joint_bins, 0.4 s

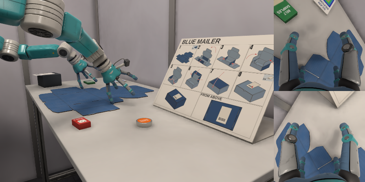R joints 74 28 -85 65 -133 51 70, 665 -129 56, 62 2 -78, -78 0 -62, 126, tips 0 -73 123, 72 0 123, 0 73 123, -72 0 123. L joints 48 35 -41 74 -149 62 40, 660 267 57, 62 1 -78, 78 1 62, 126, tips 0 73 123, 73 0 123, 0 -73 123, -73 0 123. Torso joints 521. Base. Camera 247 -930 244, 50 84 -21, 85 -52 -2

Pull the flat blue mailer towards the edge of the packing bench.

120 157 127 184 108 144 155 255 128 128 128 128 128 128 128 128 128 128 128 128 112 133 126 172 114 150 151 255 128 128 128 128 128 128 128 128 128 128 128 128 128 128 128 128
